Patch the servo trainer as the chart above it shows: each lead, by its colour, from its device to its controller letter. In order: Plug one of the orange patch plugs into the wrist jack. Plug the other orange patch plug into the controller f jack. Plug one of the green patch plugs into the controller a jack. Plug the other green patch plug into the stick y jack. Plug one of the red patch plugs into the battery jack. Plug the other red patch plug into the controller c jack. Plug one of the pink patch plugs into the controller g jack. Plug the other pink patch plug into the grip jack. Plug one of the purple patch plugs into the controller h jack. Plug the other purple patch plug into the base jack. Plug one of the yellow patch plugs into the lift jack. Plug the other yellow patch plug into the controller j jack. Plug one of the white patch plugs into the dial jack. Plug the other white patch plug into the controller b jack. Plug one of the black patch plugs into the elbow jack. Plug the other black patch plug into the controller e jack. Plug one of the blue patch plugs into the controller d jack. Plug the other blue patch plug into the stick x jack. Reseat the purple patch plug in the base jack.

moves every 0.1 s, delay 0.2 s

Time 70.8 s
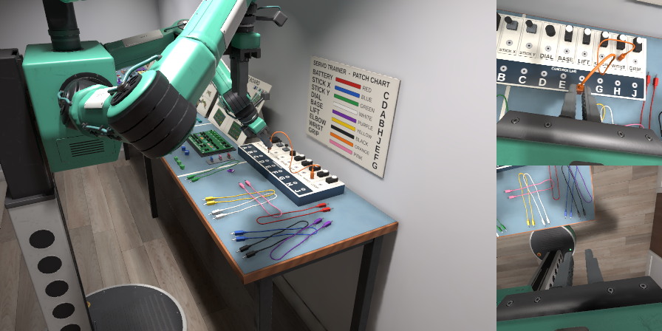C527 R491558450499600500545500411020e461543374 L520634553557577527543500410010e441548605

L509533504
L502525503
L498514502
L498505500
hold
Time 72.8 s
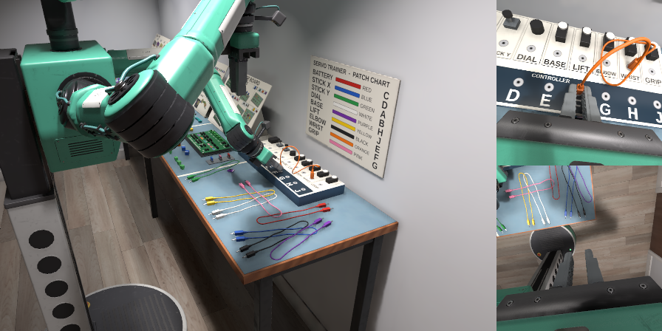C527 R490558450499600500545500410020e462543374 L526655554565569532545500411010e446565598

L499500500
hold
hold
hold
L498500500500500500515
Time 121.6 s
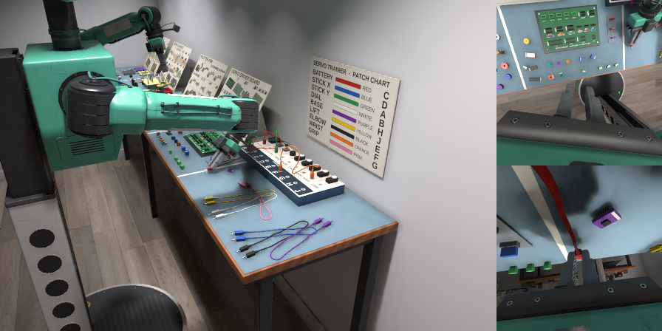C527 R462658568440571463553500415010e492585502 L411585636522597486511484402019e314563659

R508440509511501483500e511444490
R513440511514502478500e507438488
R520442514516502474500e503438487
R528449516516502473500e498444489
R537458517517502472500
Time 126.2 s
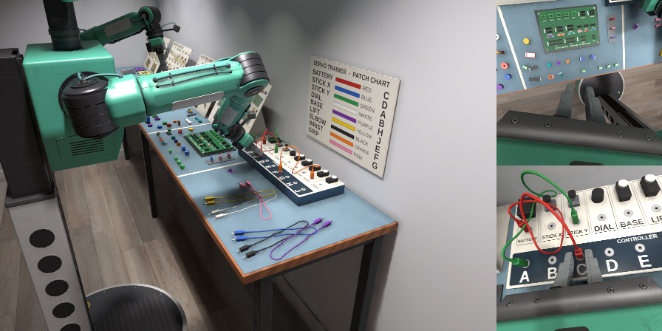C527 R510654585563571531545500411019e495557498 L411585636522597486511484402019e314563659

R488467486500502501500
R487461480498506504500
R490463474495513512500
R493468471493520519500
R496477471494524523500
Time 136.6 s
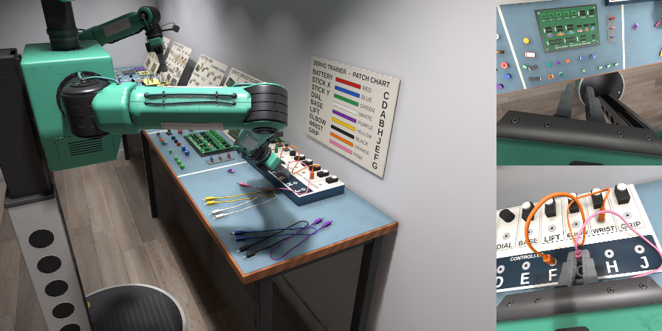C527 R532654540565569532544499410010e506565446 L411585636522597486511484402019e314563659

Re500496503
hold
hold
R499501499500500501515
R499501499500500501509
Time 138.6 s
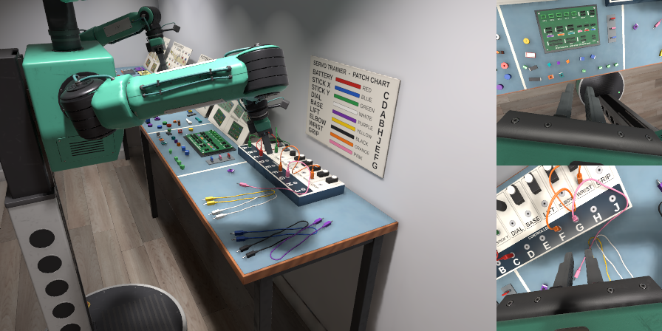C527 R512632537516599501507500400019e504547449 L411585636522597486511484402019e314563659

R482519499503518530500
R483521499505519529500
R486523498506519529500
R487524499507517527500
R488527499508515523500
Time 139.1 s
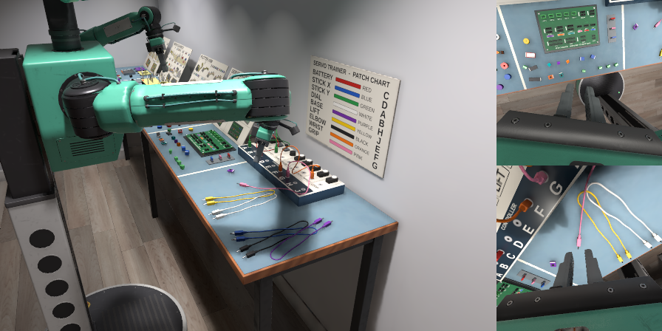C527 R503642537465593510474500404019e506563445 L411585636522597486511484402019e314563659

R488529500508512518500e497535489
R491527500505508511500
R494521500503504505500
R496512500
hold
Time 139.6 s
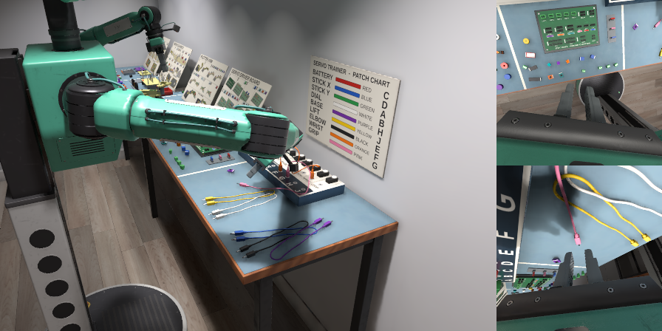C527 R498655538444578527456500410019e505579440 L411585636522597486511484402019e314563659

R500500499500500500500
hold
hold
R492507503
R486515507500499500500
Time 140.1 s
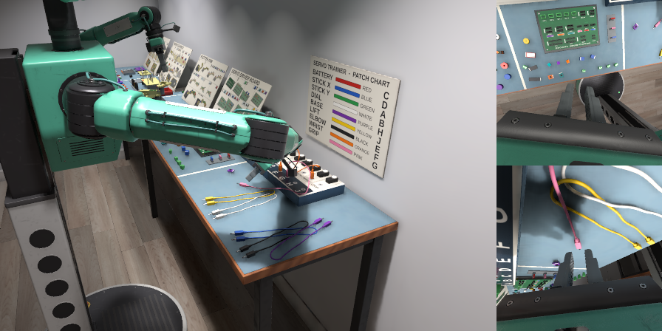C527 R498657538443578528456500410019e505580440 L411585636522597486511484402019e314563659

R485520507
R490519504
R495512501
R497504499500500499481
R499499499
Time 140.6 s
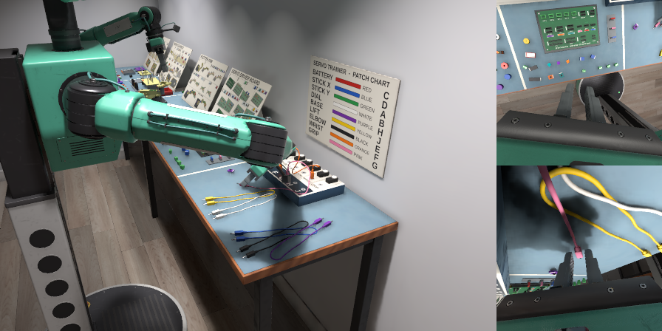C527 R493665541443578527457499410019e504585444 L411585636522597486511484402019e314563659

hold
hold
R500497499
R502489498
R505478498
R513466496499498497500
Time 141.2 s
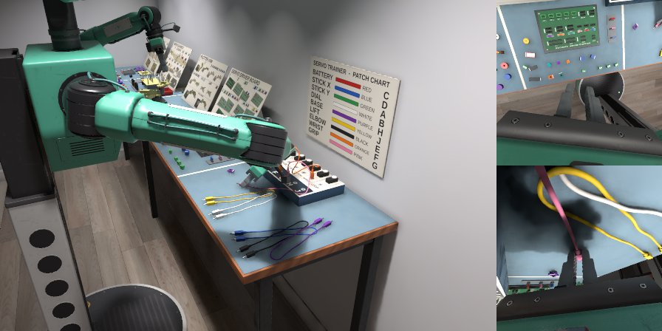C527 R493665541444578527457500410010e504584443 L411585636522597486511484402019e314563659

R521459493497495493500e504469502
R530458491494490485500
R535462491492486477500
R536467491491483472500
R534473491492482470500
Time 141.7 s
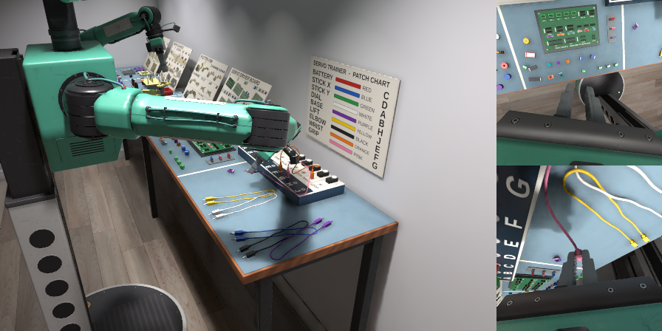C527 R503647538454587517466501406010e506567444 L411585636522597486511484402019e314563659

R534476490494482469500
R535478489497482469500
R536480489499483469500e495470495
R537483489500483470500
R538485490502482470500
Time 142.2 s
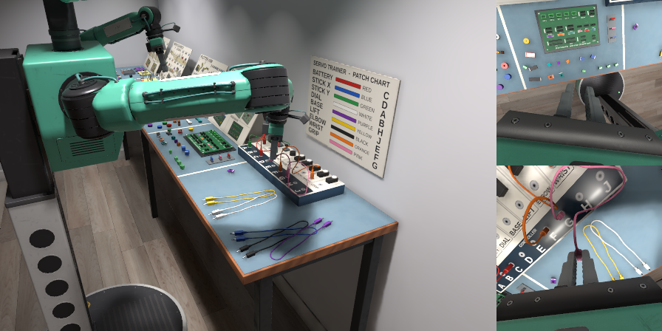C527 R521634533503600500497501400010e504549446 L411585636522597486511484402019e314563659

R539488489504482470500
R540491489507483470500
R541496489509483471500
R543508489510483473500
R544521490510485477500
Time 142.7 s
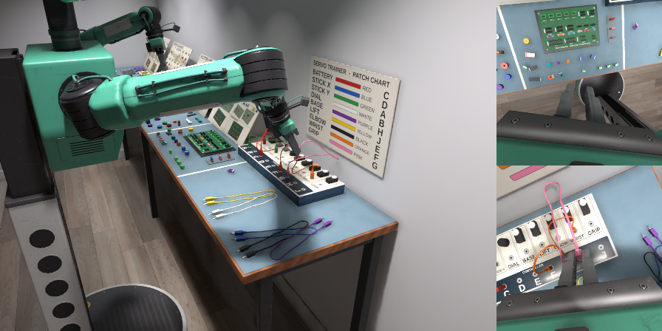C527 R542628529552584515528500404010e502546434 L411585636522597486511484402019e314563659

R534535493507490485500
R520540496504496493500e504533502
R508536499501499497500
R501526500
R499514499500500500500
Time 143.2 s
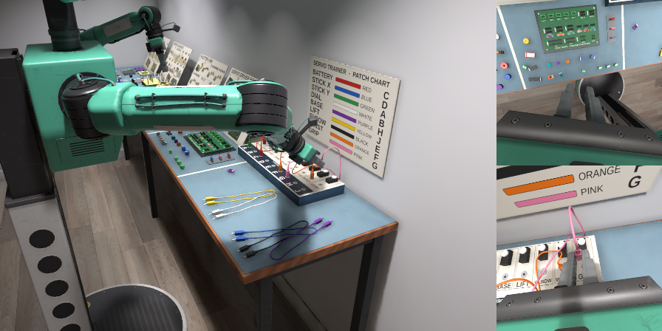C527 R559642526569563535545500411010e503562429 L412585635522597486511484402019e314563659

hold
hold
hold
R498501498
R497503498
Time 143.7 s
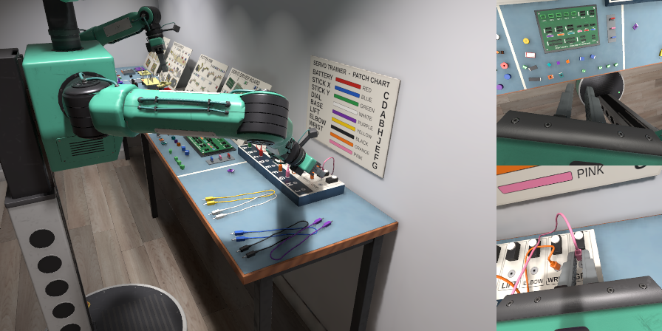C527 R559647525569563535545500411010e503564429 L411585636522597486511484402019e314563659

R497504497
R498504498
R499504498
R499504499
R499505499
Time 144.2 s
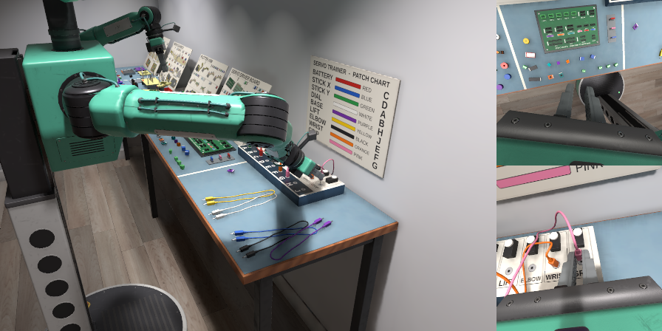C527 R559649525569563535545500411010e503566429 L411585636522597486511484402019e314563659

R499507500
R499509499
R499512499
R499514499
R499516499
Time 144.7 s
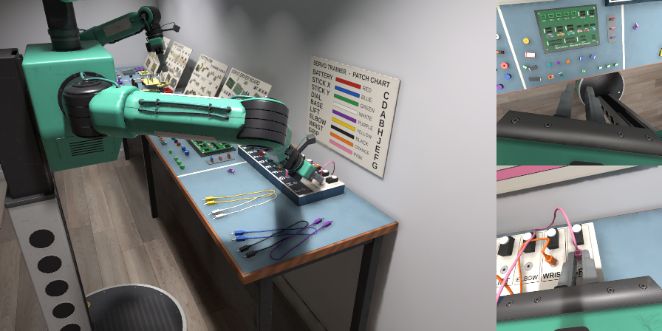C527 R559652525570562535545500410010e503569430 L411585636522597486511484402019e314563659

R499513499
hold
R499507499
R499502499
R499501499
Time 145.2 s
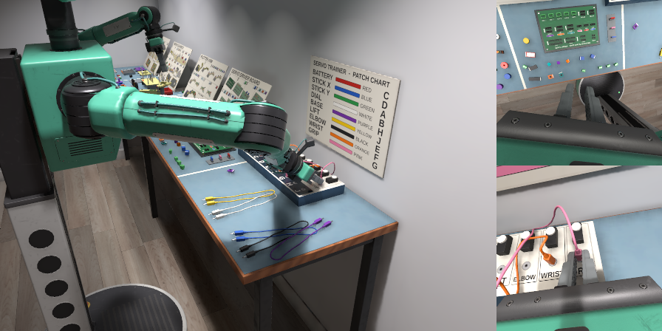C527 R559653525571561535544499410010e503570430 L411585636522597486511484402019e314563659

hold
hold
hold
R499501499500500501514
R499501499500500501509
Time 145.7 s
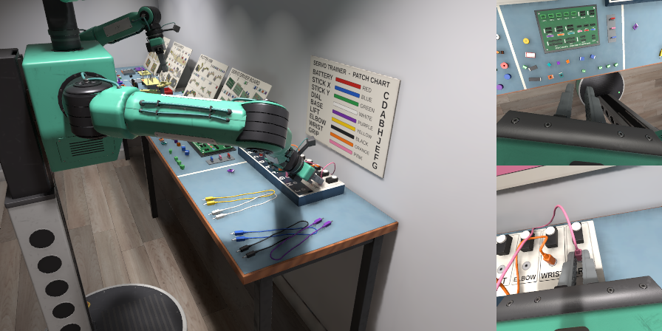C527 R559653525570563535545500410010e503570430 L411585636522597486511484402019e314563659

hold
hold
R498498498
R494490495
R490480492
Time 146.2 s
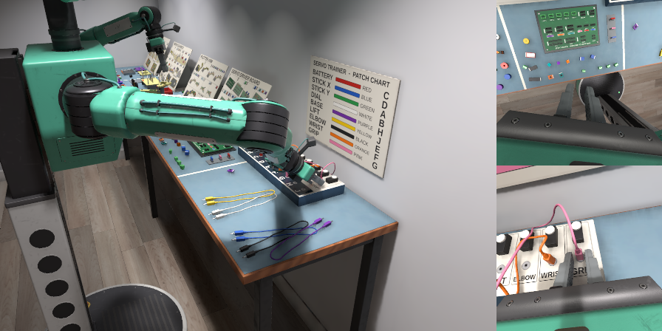C527 R558654525569563534545500410019e503569430 L411585636522597486511484402019e314563659

R486468486499504502500
R485462481498509504500
R488465479497518509500
R491474479496526514500
R493482481496530517500
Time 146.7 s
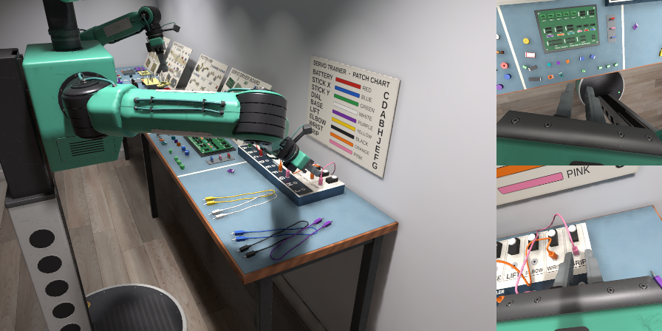C527 R552639518569568524533500405019e501559423 L411585635522597486511484402019e314563659

R494487483498531518500
R495490483500532519500
R495491483502532519500
R495493482504532518500
R496495482506531517500
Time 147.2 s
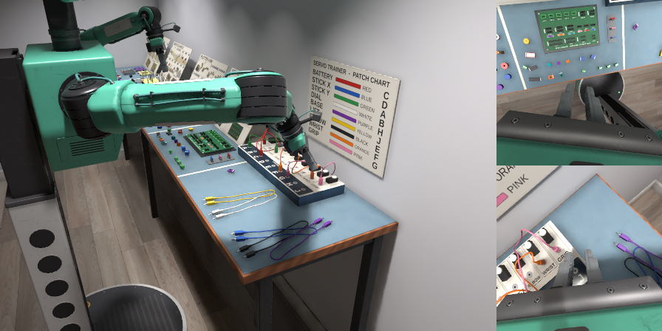C527 R549633509547588490479501402019e502554429 L411585636522597486511484402019e314563659

R496498481507531516500
R496499481509531515500
R496501481511531514500
R496501481513531512500e495509480
R495503482514531511500e493509476
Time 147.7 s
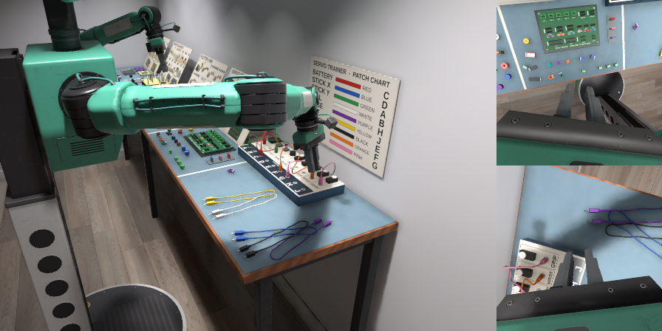C527 R547632500513598488430500429019e502557425 L411585636522597486511484402019e314563659

R496504483515531509500e491510473
R496506483516530508500e487512467
R496507483517530506500e485513465
R495508483518531504500e481513461
R496509484518531502500e479511462
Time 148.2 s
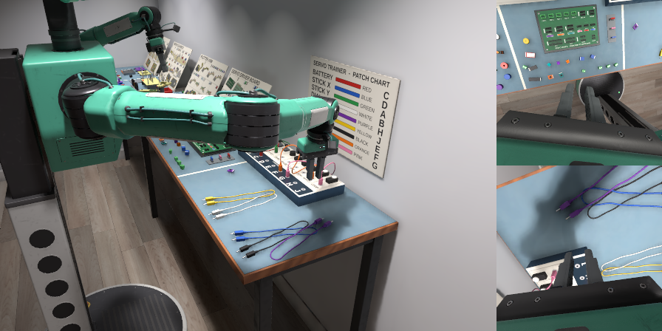C527 R545635491497599514403500477019e496562409 L411585636522597486511484402019e314563659

R496510485518530500500
R496510487518530498500
R496512487518531495500
R496513487517531494500
R496515488516529492500
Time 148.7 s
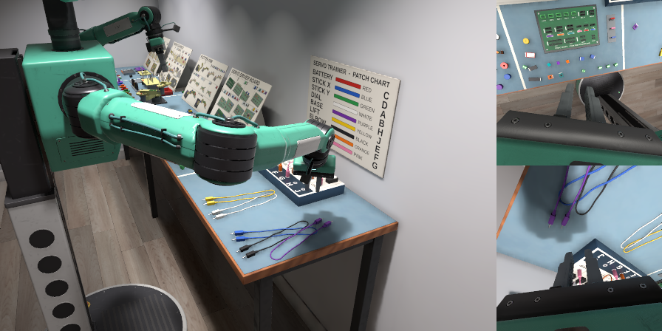C527 R543640484515590542405500532019e483568389 L411585635522597486511484402019e314563659

R496518489515528491500
R495523491513525492500
R496526493510521493500e491519493
R498525496507514494500e496523499
R500522498504508496500
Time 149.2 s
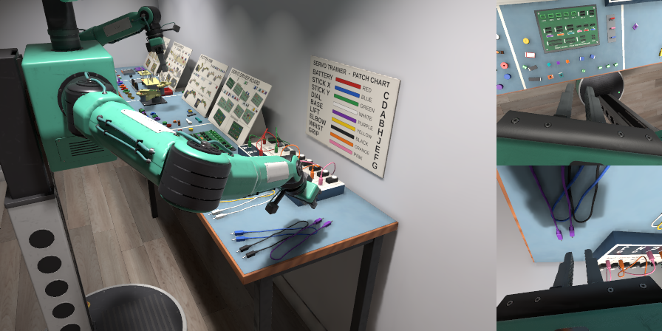C527 R542651479548574547431500572019e473574380 L411585635522597486511484402019e314563659

R501513500
hold
hold
R499499499
R500500499
R505503503
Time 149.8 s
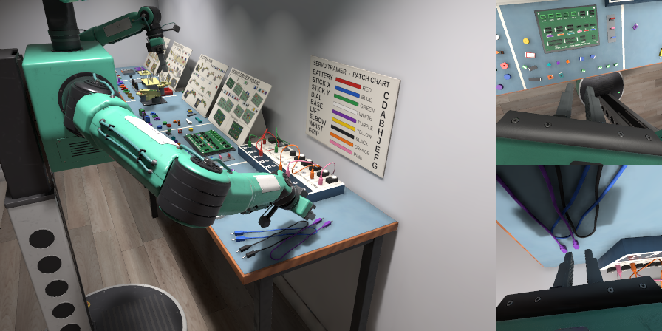C527 R543657479554571545436500577019e473579380 L411585635522597486511484402019e314563659

R510506507500501500500
R514512510
R514516510
R511516507
R506513504
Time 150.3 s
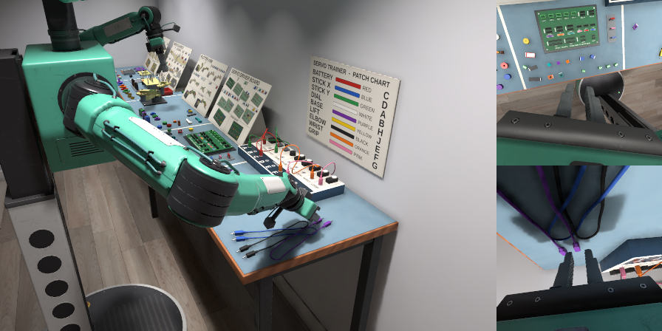C527 R548662482555571545436500577019e478582385 L411585636522597486511484402019e314563659

R502507502
R500501500500500500481
R500501501
hold
R500500500500500500509
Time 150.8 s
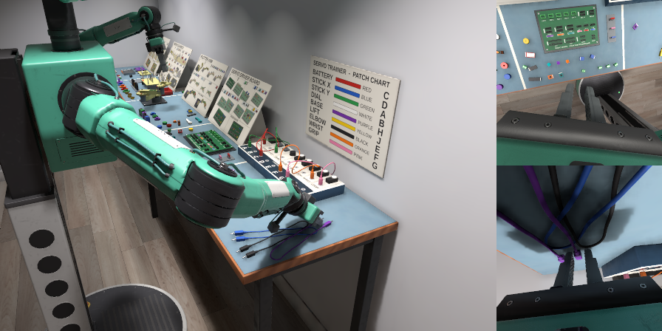C527 R550665483555571545437500577010e479584387 L411585635522597486511484402019e314563659

hold
hold
R499499500500500500481
hold
hold
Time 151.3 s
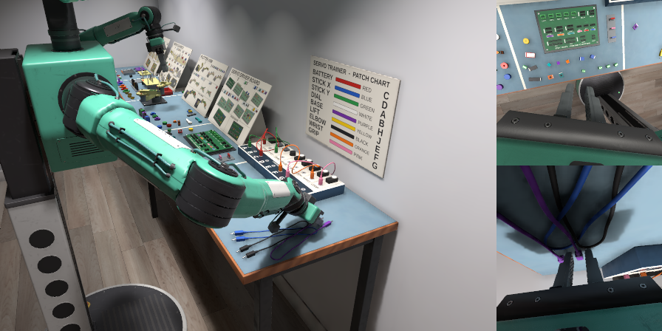C527 R550665483555571545437500577012e479584387 L411585635522597486511484402019e314563659

R499499499
R499494500
R499484501
R498473505499497501500
R497465509496490503500
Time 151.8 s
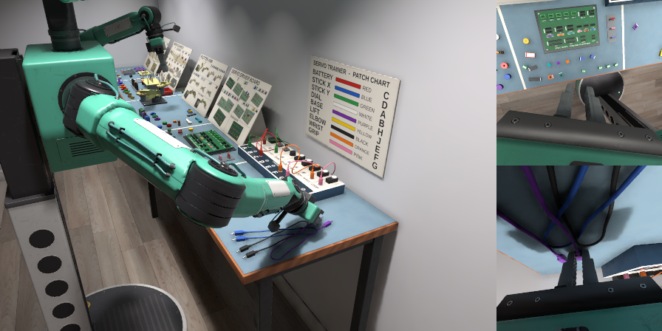C527 R550663484555571545437500577010e479583387 L411585635522597486511484402019e314563659

R496465513493483506500
R497472513490477508500
R497479513488474508500
R496483513486471508500
R495484512485469507500
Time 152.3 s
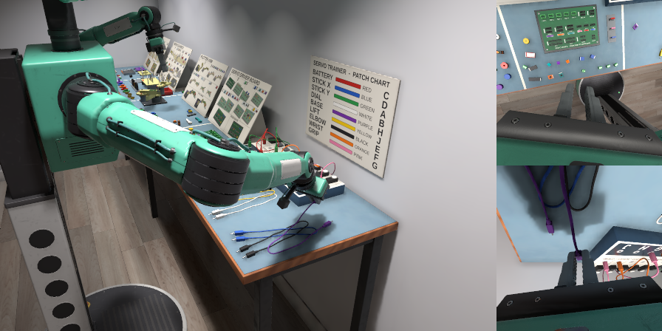C527 R548648490532582548416501554010e483573390 L411585636522597486511484402019e314563659

R495485512484468505500
R495486512484468503500
R494488513483468502500
R495488513482469500500e522487539
R495488513482469497500e519485540
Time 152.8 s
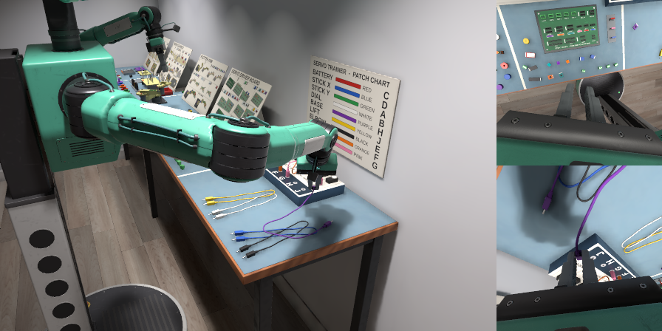C527 R546641496500595531400500500010e494569405 L411585635522597486511484402019e314563659

R495488513483469495500e516485538
R494489513484469493500
R494489513485469492500
R494490513486468490500
R495491513487468489500
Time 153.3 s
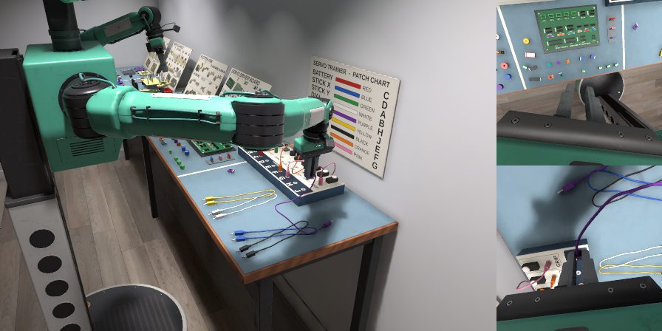C527 R543636503500600501416500446010e501562423 L411585636522597486511484402019e314563659

R494492514489469488500
R494492514490469486500
R494493514492469485500e501486511
R494492515493469484500e500487507
R493494515495469484500
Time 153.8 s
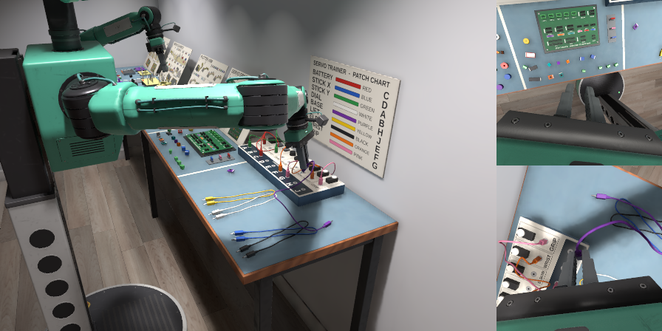C527 R541632511527595488458500409010e503556431 L411585636522597486511484402019e314563659

R493496516497469484500
R494498516500469483500
R494500518502469483500
R494506520503469484500
R495514521504471485500
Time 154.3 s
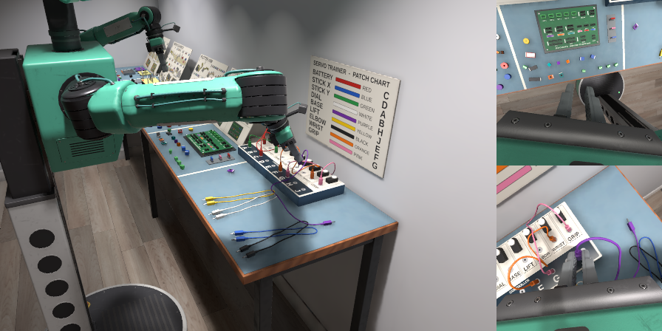C527 R538630520557582508513500401010e502554429 L411585636522597486511484402019e314563659

R497527519504478489500
R499536514503487494500e504523507
R500534507502495498500
R500525502
R499514499
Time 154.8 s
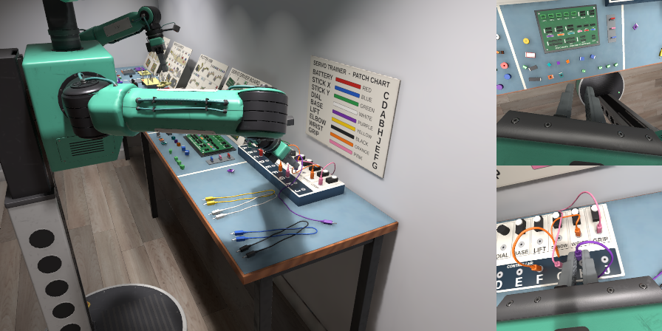C527 R538643529563571531545500411010e503563429 L411585636522597486511484402019e314562659

hold
R500499498500500500500
R500499498
hold
hold
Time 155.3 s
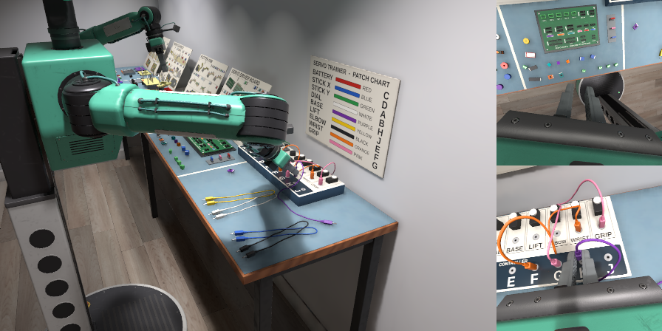C527 R538647529563571531545500411010e503566430 L411585636522597486511484402019e313562658

hold
hold
hold
hold
hold
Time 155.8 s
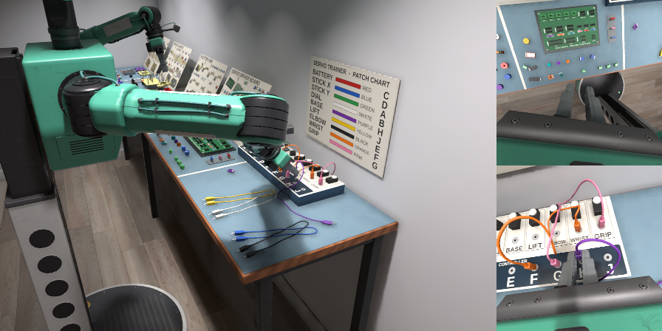C527 R538647529563571531545500411010e503566430 L411585636522597486511484402019e313562659

hold
hold
hold
hold
hold
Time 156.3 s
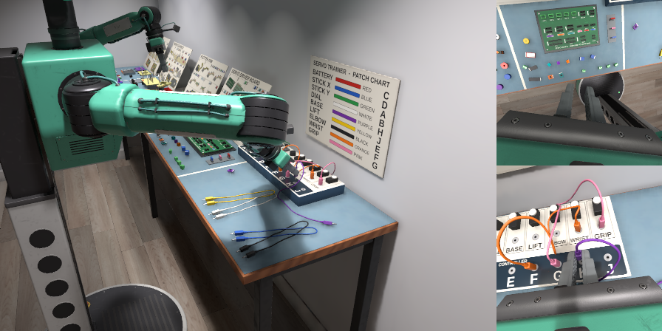C527 R538647529563571531545500411010e503566430 L411585636522597486511484402019e313562659

hold
hold
hold
hold
hold
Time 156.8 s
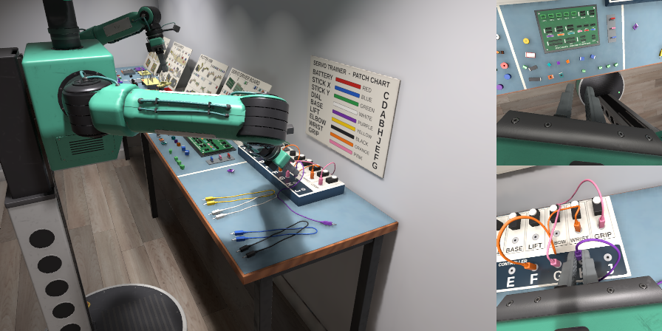C527 R538647529563571531545500411010e503566430 L411585636522597486511484402019e313562659

hold
hold
hold
R499502498
R499505498
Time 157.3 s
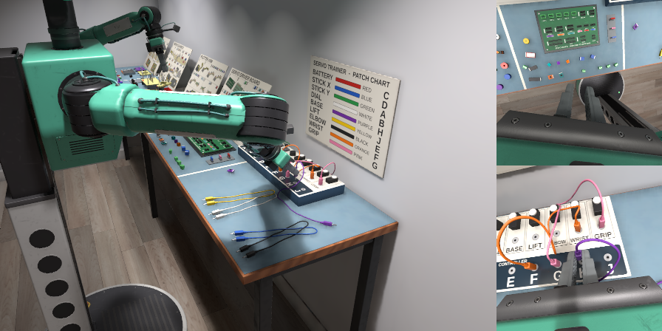C527 R538647529563571531545500411010e503566430 L411585636522597486511484402019e313562659

R499506498
R499505499
R499505499
R499507499
R499510499
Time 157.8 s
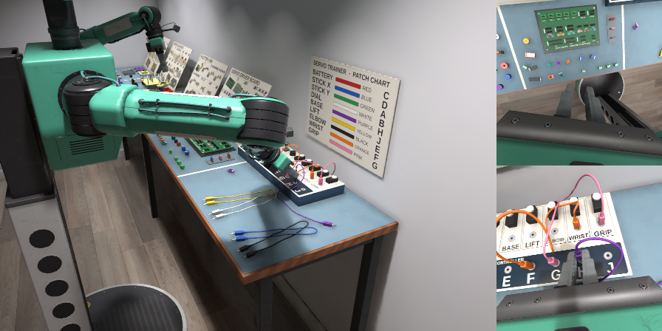C527 R538650529563571531545500411010e503568430 L411585636522597486511484402019e313562659

R499513499
R499514499
R499516499
R499513499
R499512499
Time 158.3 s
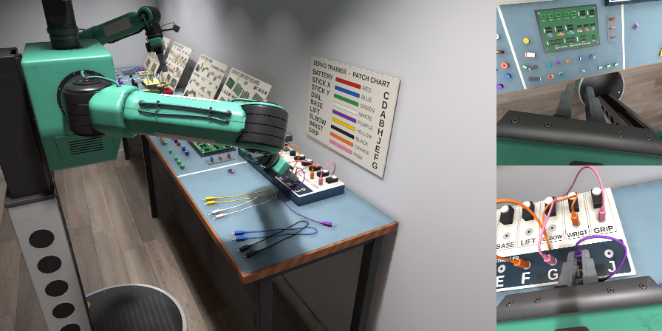C527 R538653529565569532544500410010e503571431 L411585635522597486511484402019e314562659

R499507499
R499503499
R499502499
hold
hold
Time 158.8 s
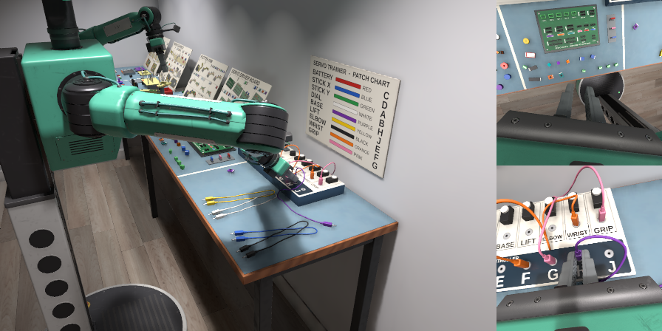C527 R538653529564570531544500410010e503570430 L411585636522597486511484402019e314562659

hold
R499502499500499501514
R499502499500499501509
hold
hold
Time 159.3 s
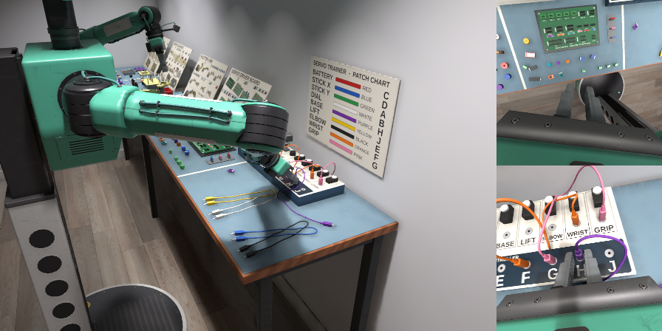C527 R538654529563571532545500411019e503570430 L411585636522597486511484402019e314562659

R498497498
R496489496
R493479493500501500500
R491468488499504501500
R492463483498509503500e497477490
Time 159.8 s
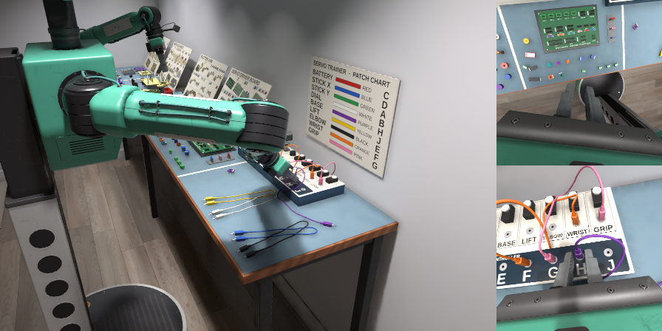C527 R536650527563571532545500411019e503568428 L411585636522597486511484402019e313562659

R496466481498519507500e500476501
R500475482497528510500e503481513 Le502498501
R503482485497532512500e504486519
R503489486498533513500e504494519 Le502503501
R503488487500533513500e504497516
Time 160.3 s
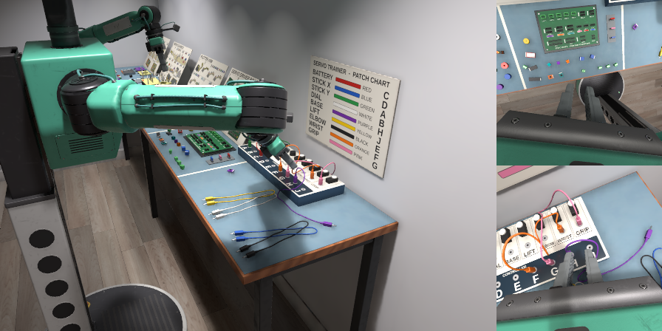C527 R534636519560580507511500401019e503558429 L411586636522597486511484402019e314563659

R503491487502533513500e503498513
R503495486503533513500e502501510
R504495487505532512500
R504496487506532511500
R504498486507532510500
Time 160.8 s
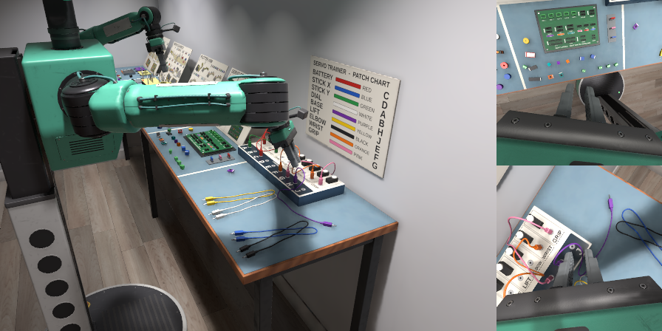C527 R536632513535592482454500411019e504558434 L411585636522597486511484402019e313562659

R504498486508532509500
R504498486510533509500
R504500486511532507500
R505501486511532506500
R504502486512532505500e495506481
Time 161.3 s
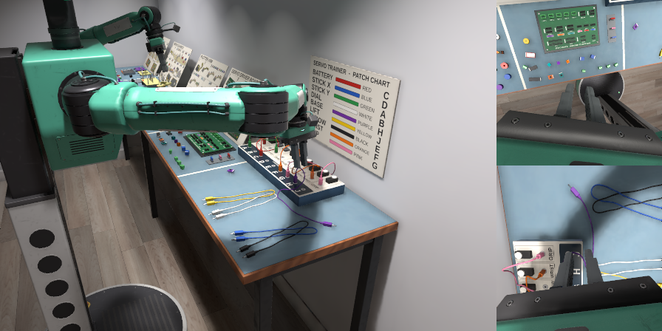C527 R538631506509598485412500452019e503562429 L411585636522597486511484402019e313562658

R504503486513532503500
R504503487513532501500
R504504487513532500500
R504504488513532499500
R503506488513532498500
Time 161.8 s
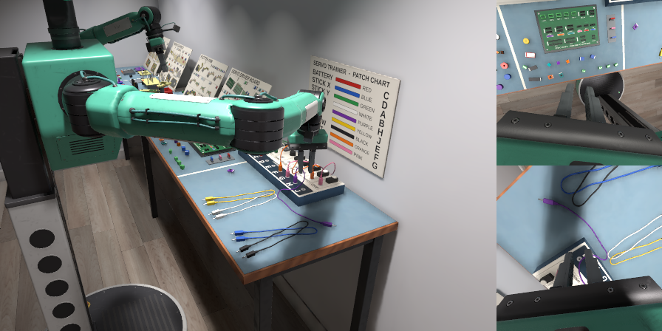C527 R541633500501600505400501508019e499565416 L411585636522597486511484402019e313562658

R503506488513532496500
R502507488512532495500
R502506489511532493500e487501477
R502507490510532492500
R503507491509532491500
